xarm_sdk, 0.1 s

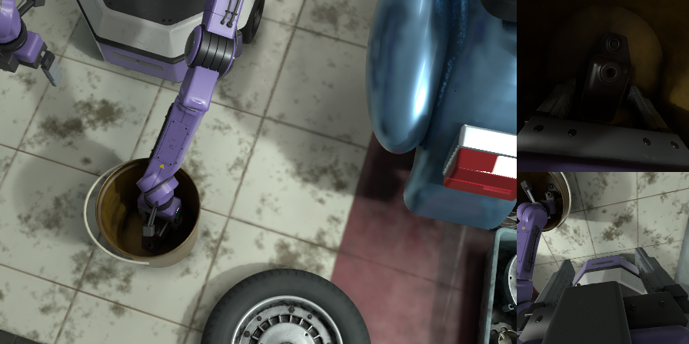R 521 -49 530, 0 0 -100, 0 -100 0, 94. L 622 194 37, 18 -2 -98, -9 -100 0, 78. Camera 966 535 1693, -31 -8 -95, -31 95 2
right.set_servo_cartesian([521.1, -49.1, 529.7, 180.0, 0.0, -0.1])
right.set_gripper_position(850)
left.set_servo_cartesian([621.7, 193.6, 37.2, 179.9, -10.2, -5.3])
left.set_gripper_position(704)

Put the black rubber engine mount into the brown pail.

right.set_servo_cartesian([521.2, -49.1, 529.8, 180.0, 0.0, 0.0])
left.set_servo_cartesian([622.7, 193.6, 77.1, 179.9, -10.2, -5.3])
